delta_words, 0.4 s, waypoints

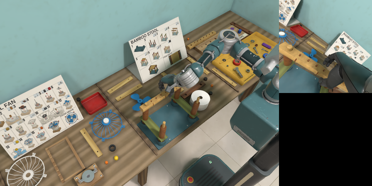R 147 971 750, -2 100 -1, -60 0 80, 45, tips 15 17 125, 24 77 126, 7 77 126, -10 40 66, -22 39 60. Base. Camera 1181, 0 80 61, 100 0 0

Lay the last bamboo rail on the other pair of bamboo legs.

R right 30 up 50 away 40 tipaway 1 ccw 1t500500500i500500500m500501500l500500500 B500499500
